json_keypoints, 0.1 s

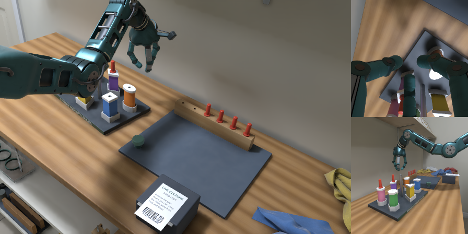R 690 127 172, 12 -2 -99, -99 9 -12, 25, tips 0 -21 152, 18 11 152, -18 10 153. Base. Camera -79 -485 711, 68 41 -61, 58 -81 10
{"arm": {"points": [676.1, 129.4, 290.8, 712.6, 124.8, 174.4, 668.0, 128.8, 169.0], "thumb": [0.0, -20.6, 152.2], "index": [18.3, 10.6, 152.5], "middle": [-18.0, 10.4, 152.5]}, "base": [0.0, 0.0, 0.000]}

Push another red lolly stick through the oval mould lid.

{"arm": {"points": [687.8, 66.9, 280.6, 724.5, 58.1, 164.5, 680.6, 67.5, 158.7], "thumb": [0.0, -20.7, 152.2], "index": [19.0, 11.1, 152.4], "middle": [-17.9, 10.9, 152.5]}, "base": [0.1, 0.0, 0.000]}
